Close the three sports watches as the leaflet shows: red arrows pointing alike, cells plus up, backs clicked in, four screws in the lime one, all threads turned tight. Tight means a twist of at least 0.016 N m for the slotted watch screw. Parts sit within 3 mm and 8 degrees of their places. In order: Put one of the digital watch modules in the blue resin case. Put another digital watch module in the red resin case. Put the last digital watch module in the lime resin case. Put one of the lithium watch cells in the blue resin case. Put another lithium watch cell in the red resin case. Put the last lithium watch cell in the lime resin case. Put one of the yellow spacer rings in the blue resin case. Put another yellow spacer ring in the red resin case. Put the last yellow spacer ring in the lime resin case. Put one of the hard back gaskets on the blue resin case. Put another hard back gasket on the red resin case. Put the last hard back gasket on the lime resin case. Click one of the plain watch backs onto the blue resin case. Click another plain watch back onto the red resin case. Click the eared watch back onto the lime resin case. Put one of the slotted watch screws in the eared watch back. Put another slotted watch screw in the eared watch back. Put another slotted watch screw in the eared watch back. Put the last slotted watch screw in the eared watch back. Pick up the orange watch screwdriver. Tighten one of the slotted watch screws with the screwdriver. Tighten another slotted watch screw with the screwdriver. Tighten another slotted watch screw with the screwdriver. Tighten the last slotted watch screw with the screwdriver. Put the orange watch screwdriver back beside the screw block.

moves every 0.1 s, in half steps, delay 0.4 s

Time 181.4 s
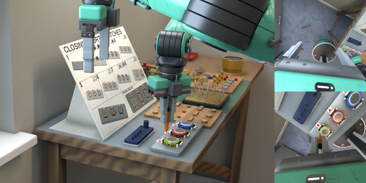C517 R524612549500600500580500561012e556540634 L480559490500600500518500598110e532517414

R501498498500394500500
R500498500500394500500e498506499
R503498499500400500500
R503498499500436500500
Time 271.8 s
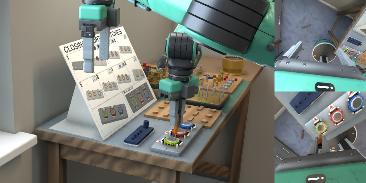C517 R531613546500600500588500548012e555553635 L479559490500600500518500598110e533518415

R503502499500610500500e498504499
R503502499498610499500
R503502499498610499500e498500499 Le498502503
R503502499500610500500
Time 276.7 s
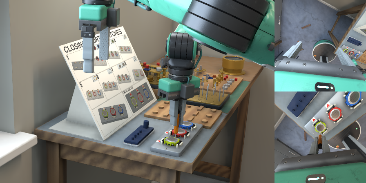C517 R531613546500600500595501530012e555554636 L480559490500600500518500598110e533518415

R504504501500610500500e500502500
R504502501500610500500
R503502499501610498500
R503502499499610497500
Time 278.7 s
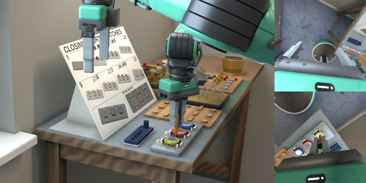C517 R531613546500600500422500437012e555555635 L479559490500600500518500598110e533517415

R502498501502394501500
R502498501500394500500
R502498501500394500500e501500503
R502498501499392502500
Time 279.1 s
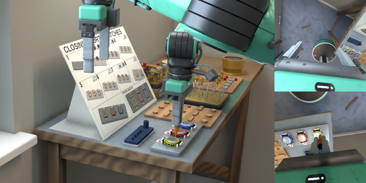C517 R531612546500600500482500402012e555554635 L479559490500600500518500598110e533517415

R502498501499392502500
R503500502500394500500
R502500501500394500500
R502498501500394500500e498494499 Le498502506
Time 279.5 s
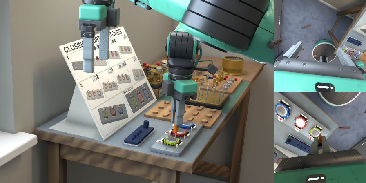C517 R531612546499600500558500418012e555554635 L479559490500600500518500598110e533517415

R502498501502392501500
R500498500502394501500
R500498500500394500500
R500498500500400500500
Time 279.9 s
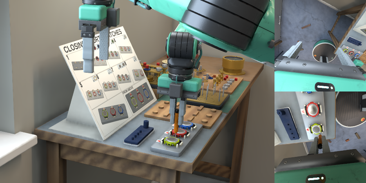C517 R531612546500600500599500484012e555554636 L479559490500600500518500598110e533517415

R502498501500436500500
hold
hold
hold
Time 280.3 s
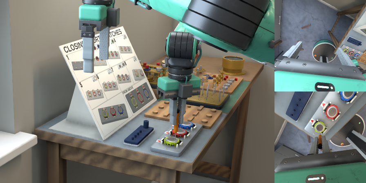C517 R530612546500600500581500558012e555554635 L479559490500600500518500598110e533517415

R503502499
R503504499
R503504502
R507502505
R505502503
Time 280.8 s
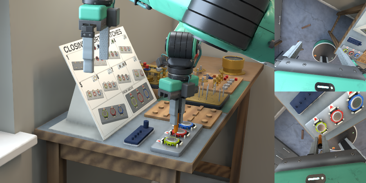C517 R530612546500600500575500566012e555554635 L479559490500600500518500598110e533517415

R502502501
R501502498
hold
hold
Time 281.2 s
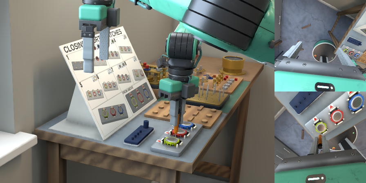C517 R531613547499600500575501566012e556554636 L479559490500600500518500598110e533517415

hold
R502502501500544500500
R502502501500590500500e502500501
R502502501499608502500
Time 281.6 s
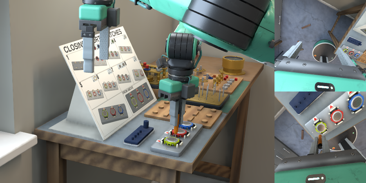C517 R531613546500600500575500566012e555554635 L480559490500600500518500598110e533517415

R503502499499608502500
R503502499500610500500
R503502499500610500500
R503502499500610500500e499500502
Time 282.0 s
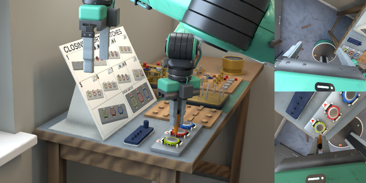C517 R531613546500600500595500530012e555554635 L480559490500600500518500598110e533517415

R503502499499610502500
R503502499499610502500
R503502499498610499500
R503502499498610499500
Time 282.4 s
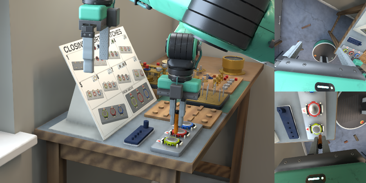C517 R531613546500600501582500443012e555554635 L479559490500600500518500598110e533517415

R503502499500610500500e498500499
R503502499500610500500
R503502499500610500500
R503502499500610500500
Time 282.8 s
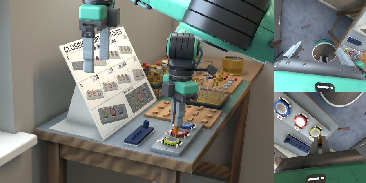C517 R531613546500600500515500401012e555555635 L479559490500600500518500598110e533517415

R503502499498602499500
R503498499498560499500
R503494499500506500500
R503492499500452500500
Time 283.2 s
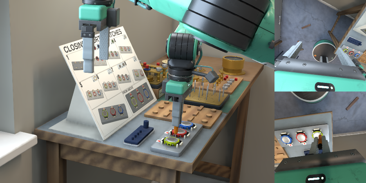C517 R531613546499600501447500415012e555555635 L479559490500600500518500598110e533517415

R502494501500414500500e499492502
R502498501500398500500
R502498501499394502500
R502500501499394502500
